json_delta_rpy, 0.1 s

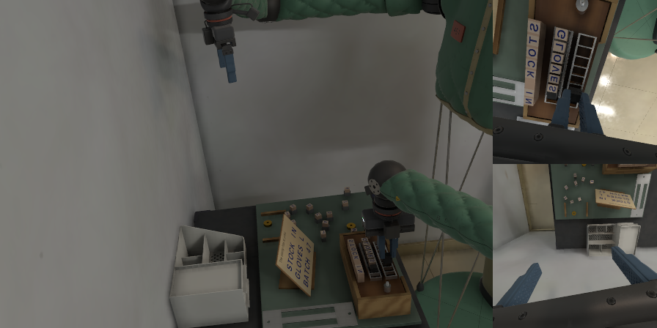R 746 -129 528, 0 0 -100, 0 100 0, 110. L 479 230 127, 0 0 -100, -98 21 0, 15. Camera 904 1076 961, -12 -85 -51, -97 21 -13

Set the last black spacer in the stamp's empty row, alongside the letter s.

{"left": {"position": {"x": 0.0, "y": -0.6, "z": -1.8}, "rotation": {"roll": 0.0, "pitch": 0.1, "yaw": 0.3}, "grip": 0.09}}
